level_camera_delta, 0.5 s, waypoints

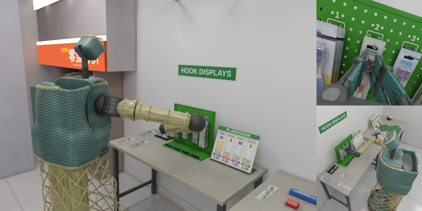R 230 559 1938, 74 -3 68, 68 2 -74, 15. Base. Camera 798, 0 21 98, 100 -2 0

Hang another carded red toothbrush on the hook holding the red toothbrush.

R503502502501499500520
